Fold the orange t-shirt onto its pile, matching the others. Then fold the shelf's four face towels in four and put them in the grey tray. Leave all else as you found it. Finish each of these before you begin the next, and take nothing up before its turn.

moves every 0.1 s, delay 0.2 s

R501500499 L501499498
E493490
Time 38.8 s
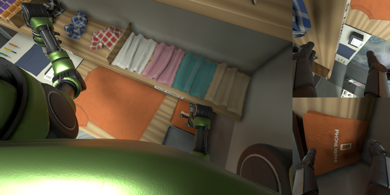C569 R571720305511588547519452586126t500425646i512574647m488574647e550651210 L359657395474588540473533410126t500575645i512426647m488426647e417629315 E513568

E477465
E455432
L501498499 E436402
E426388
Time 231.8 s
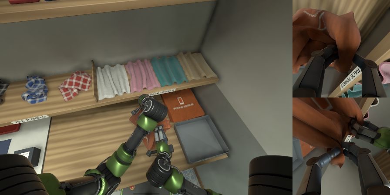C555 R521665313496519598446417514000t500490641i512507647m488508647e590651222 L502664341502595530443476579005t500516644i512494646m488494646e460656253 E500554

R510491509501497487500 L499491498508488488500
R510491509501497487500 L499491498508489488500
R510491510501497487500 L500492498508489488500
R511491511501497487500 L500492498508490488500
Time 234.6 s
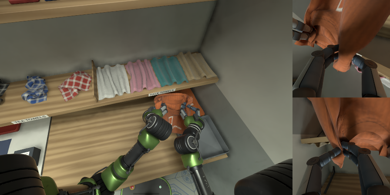C555 R558654341493528596400503492000t500491641i512507647m488508647e567651204 L523654338542550576414549515004t500515643i512494646m488494646e455658245 E500554

R522498508499497489500 L525499494500496486500
R517498506499498491500 L519499495500497489500
R513499504499499493500 L514499496500497492500
R508499502t500524486 L508499497500498495500
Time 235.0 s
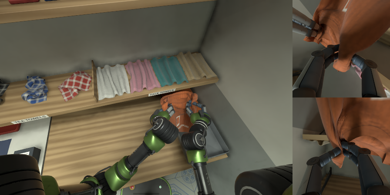C554 R566654350493531595402515488000t500491641i512507647m488508647e562652210 L533654342546543578422562512004t500515643i512494646m488494646e459658252 E500554

hold
L501499498500500498500
hold
R499499499
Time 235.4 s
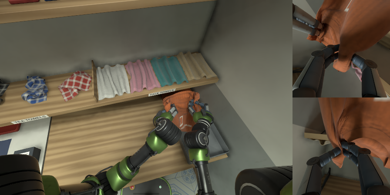C554 R569654351494532595403519488000t500491641i512507647m488508647e560652210 L535654342546541579425565510004t500515643i512494646m488494646e459658252 E500554

hold
hold
hold
R499499499500499500500
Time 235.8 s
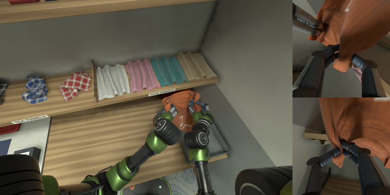C555 R567654345494532595403519488000t500491641i512507647m488508647e559652205 L534654336547541579425566510004t500515643i512494646m488494646e458657246 E500554

R498498499
hold
hold
hold
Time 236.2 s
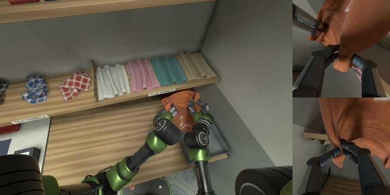C554 R568654351494532595403518487000t500491641i512507647m488508647e560652210 L536654342547541579425566510004t500515643i512494646m488494646e459658252 E500554

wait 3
B502496500
B506486500
B513472500
B519459499
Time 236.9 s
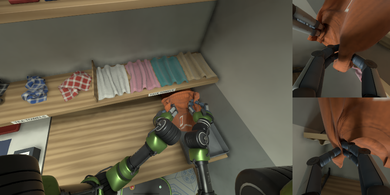C554 R569654351494532595403519487000t500491641i512507647m488508647e563652212 L536654342547540579425566511004t500515643i512494646m488494646e461658253 E500554

B523451499
B523449499
B522452500
B518460500
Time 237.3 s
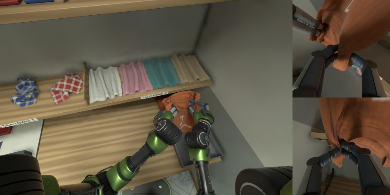C554 R574653353494532595402518488000t500491641i512507647m488508647e567651214 L541653344547540578425566511004t500515643i512494646m488494646e467656257 E500554

B512473500
B505489499
hold
hold
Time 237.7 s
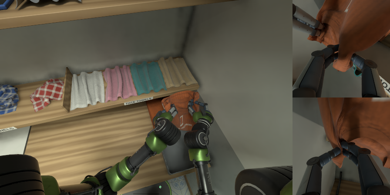C554 R566653351494532595402518488000t500491641i512507647m488508647e556651210 L533653343547541578425565511004t500515643i512494646m488494646e454656252 E500554

hold
hold
hold
hold
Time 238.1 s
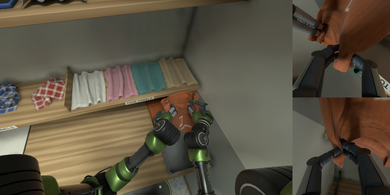C554 R562649353495532595403519488000t500491641i512507647m488508647e554647213 L529648344548540578426566512004t500515643i512494646m488494646e453653256 E500554

hold
hold
hold
hold
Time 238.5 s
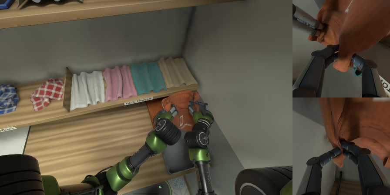C554 R563649353495532595402518488000t500491641i512507647m488508647e552647213 L530649345548541578425566511004t500515643i512494646m488494646e451652255 E500554

hold
hold
hold
hold
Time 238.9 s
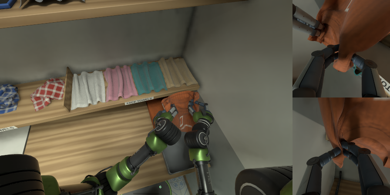C554 R563649353495532595402519488000t500491641i512507647m488508647e553647213 L530649345548541578425566511004t500515643i512494646m488494646e453653256 E500554

hold
hold
hold
hold
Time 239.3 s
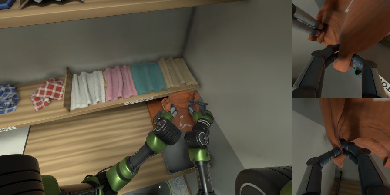C554 R563649353495532595402518488000t500491641i512507647m488508647e553647213 L530649345548541578425566511004t500515643i512494646m488494646e452652255 E500554

hold
hold
hold
hold
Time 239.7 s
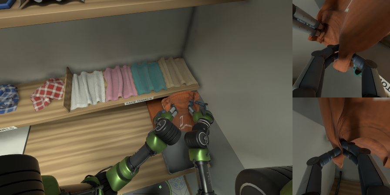C554 R563649353495532595402518488000t500491641i512507647m488508647e553647213 L530649345548541578425566511004t500515643i512494646m488494646e452652255 E500554

hold
R500500498 L500501498501500501500
R500502497499499501500 L500502497502501502500
R501505496498498502500 L501505496503501504500
R502507496497498502500 L501507496504501506500
R503510496496498503500 L502511496505502508500
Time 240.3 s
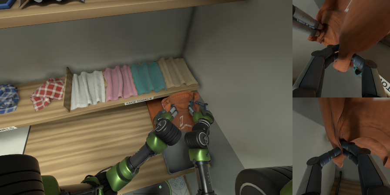C554 R563650353494532594402518488000t500491641i512507647m488508647e553647213 L530649344548540578425564513004t500515643i512494646m488494646e452653255 E500554

R503512496496497503500 L503514495506502509500
R503515496495496504500 L503516495507503510500
R503516496495496504500 L502516496508503511500
R503516497495496505500 L502517497508503511500
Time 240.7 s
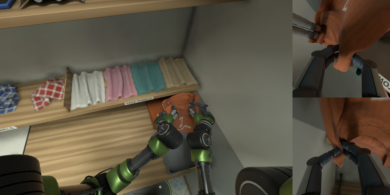C554 R564653352490536593402514484000t500491641i512507647m488508647e550647212 L531653343546540580420557518004t500515643i512494646m488494646e451653254 E500554

R502517498495497505500 L502518497508503511500
R502517498495497505500 L501518498508503511500
R501518499495496504500 L501519498508503512500
R501518499495496504500 L501520499508503512500
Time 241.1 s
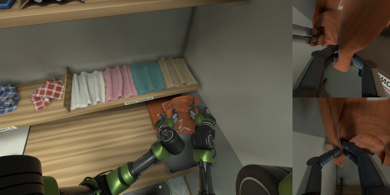C554 R565658351485540590402508480000t500491641i512507647m488508647e548647212 L532658343544539581415546524004t500515643i512494646m488494646e450653253 E500554

R501519499495496504500 L500520499507502511500
R500520500495497503500 L499521500504501508500
R499521503495497502500 L499521502501499505500
R497522507495497501500 L498522506498498503500
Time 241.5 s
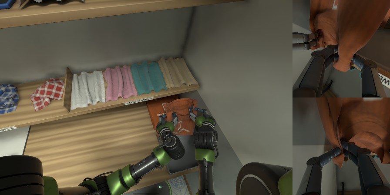C554 R565665351479544587403501476000t500491641i512507647m488508647e545647214 L532665343541537583410531531004t500515643i512494646m488494646e449653252 E500554

R497523511496497501500 L497524510497497502500
R496525514496497500500 L495525514496497502500
R495526517496497500500 L494525517496497501500
R494525519496497500500 L494525519496497501500
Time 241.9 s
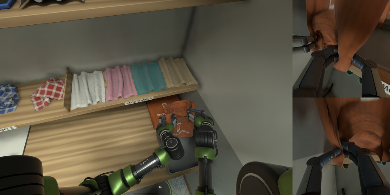C554 R565673354475548584404498472000t500491641i512507647m488508647e546649218 L532673345538539584408528528004t500515643i512494646m488494646e451653253 E500554

R493525520496497500500 L494525520496497501500
R493524520496498500500 L494524520496497501500
R494523520496498500500 L494523520496497501500
R494522519 L493523519497497501500
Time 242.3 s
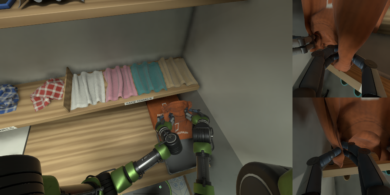C554 R563681360472552581405497470000t500491641i512507647m488508647e548651225 L530681351535544583407528524004t500515643i512494646m488494646e454652256 E500554

R494522519 L494522518
R494521519500499501500 L494521518499498501500
R493521519500499501500 L493521519500498502500
R493520520 L493520520500498502500
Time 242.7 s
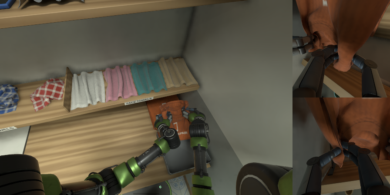C554 R561689367471554579405496468000t500491641i512507647m488508647e549652232 L528689358532546583406528521004t500515643i512494646m488494646e457651259 E500554

R493519520500499500500 L493519520500498502500
R494517519 L494517519500498501500
R495514517500499500500 L495514517
R495511513 L495511513
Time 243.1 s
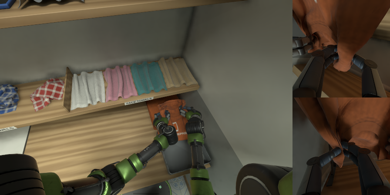C554 R559696373470554579406495468000t500491641i512507647m488508647e550653239 L527695365529547583405527518004t500515643i512494646m488494646e460650263 E500554

R496508509 L496508510500499501500
R497505505
hold
hold
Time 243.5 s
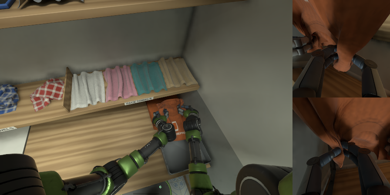C554 R558699377469554579406495467000t500491641i512507647m488508647e551653243 L525699369528547583405526517004t500515644i512494646m488494646e462649265 E500554

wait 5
R500498499
Re500504500 Le500504500
hold
Re500511499 L499499499e498511499
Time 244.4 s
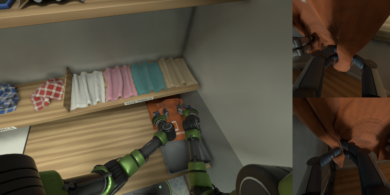C554 R558700378469554579406495467000t500491641i512507647m488508647e551654244 L525700369528547583405526517004t500515644i512494646m488494646e462649265 E500554

R499498499e500514499 L499498499e498515499
Re500518498 Le498519498
Re500520498 Le498521498
Re500522499 Le498523498
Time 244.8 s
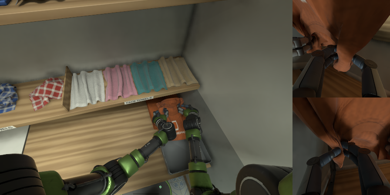C555 R560700371469554578406495467000t500491641i512507647m488508647e553656236 L527700362528548584405526517004t500515644i512494646m488494646e464652257 E500554

Re500524499 Le498525499
Re500526500 Le499527499
Re500527500 Le499528499
Re500528501 Le500528500
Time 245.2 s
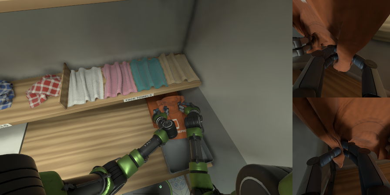C555 R563695375468554578406495465000t500491641i512507647m488508647e558661239 L531695365526548584405526516004t500515644i512494646m488494646e468657259 E500554

Re500528502 Le500528500
Re500528502 Le501528501
Re500528503 Le501528501
Re500528504 Le502527502
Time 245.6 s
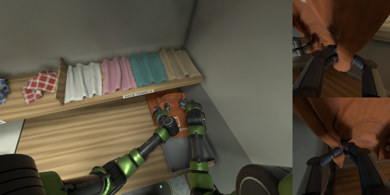C555 R564692375469554578406495466000t500491641i512507647m488508647e558666239 L531692366527548584405526516004t500515644i512494646m488494646e467662260 E500554

Re500528505 Le502527502
Re500528505 Le503527503
R499499499e500528506 Le503527503
Re501528507 Le504526503
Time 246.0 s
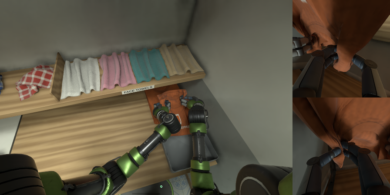C555 R559679376469554578406495466000t500491641i512507647m488508647e553662241 L526679367527548584405526516004t500515644i512494646m488494646e463658261 E500554

R499500499e501525506 Le504523503
Re500521506 Le503519503
Re500517505 Le503515503
L499500499
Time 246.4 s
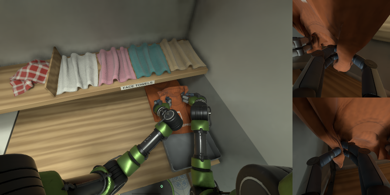C555 R561672375469554578406495466000t500491641i512507647m488508647e555663242 L528671366527548584405526517004t500515644i512494646m488494646e466659262 E500554

Re500510504 Le502509502
hold
R499500499
hold
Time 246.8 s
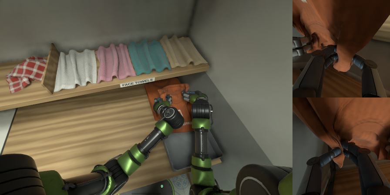C555 R566663373469554578406495467000t500491641i512507647m488508647e559658241 L533663365528548584405526517004t500515644i512494646m488494646e471653261 E500554

hold
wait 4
R499501501 L499501502
R498503503 L498503504
R497505507499499500500 L497505508499499500500
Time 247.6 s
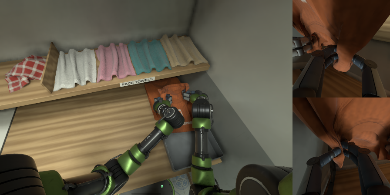C554 R564663377468554578407495465000t500491641i512507647m488508647e560657245 L532663367526548584405526515004t500515644i512494646m488494646e471653262 E500554

R495507510 L496508510
R494509514498499500500 L495510514
R494512517 L494512517499500500500
R493512519 L493513519498500499500
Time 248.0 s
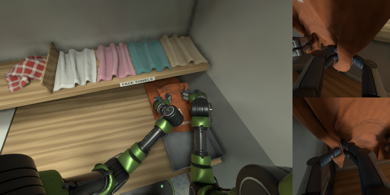C554 R564664379467554577407494464000t500491641i512507647m488508647e560657246 L531664370525548584404526514004t500515644i512494646m488494646e472653263 E500554

R493513520498499499500 L492512520498499499500
R493512520 L493512520498499500500
R493512520498499499500 L493512520498499500500
R493512520498500500500 L493512520
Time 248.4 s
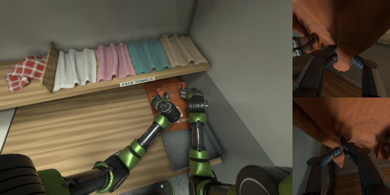C554 R561669386467556576407494464000t500491641i512507647m488508647e560657253 L529669377525550583405527513004t500515644i512494646m488494646e472651267 E500554

R493512521498500500500 L493512521498499500500
R493511521498500500500 L493511521
R493511521498499500500 L493511521498499500500
R493510521498499500500 L493511521498500499500
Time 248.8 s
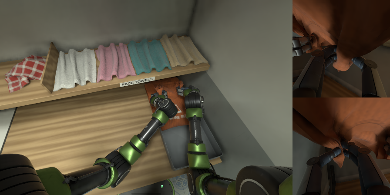C554 R559673393467558574407493464000t500491641i512507647m488508647e560656260 L527673384525552582404527512004t500515644i512494646m488494646e474650271 E500554

R493510521498499499500 L493510522498500499500
R493510521497500499500 L493510522497500500500
R493509522497500499500 L493509522497499500500
R493509522497500499500 L493509522497499500500
